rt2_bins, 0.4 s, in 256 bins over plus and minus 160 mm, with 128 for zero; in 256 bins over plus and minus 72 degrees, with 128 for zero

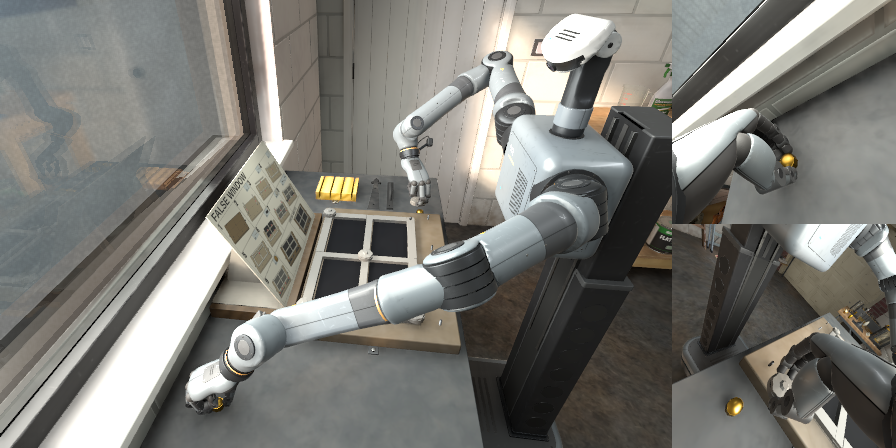R 320 -268 53, -1 2 -100, -38 93 2, 34, tips 17 19 123, 26 69 124, 6 70 124, -14 42 57. L 743 461 -17, 2 0 -100, -97 -26 -2, 18, tips 17 -28 123, 25 -63 125, 6 -61 125, -13 -42 57. Base. Camera 437 861 718, 12 -81 -57, -99 -13 -1

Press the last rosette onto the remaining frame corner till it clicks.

0 140 164 128 128 128 156 203 128 128 128 128 128 128 128 127 128 128 128 128 128 128 128 128 128 128 247 128 128 128 128 128 128 128 128 128 128 128 128 128 128 128
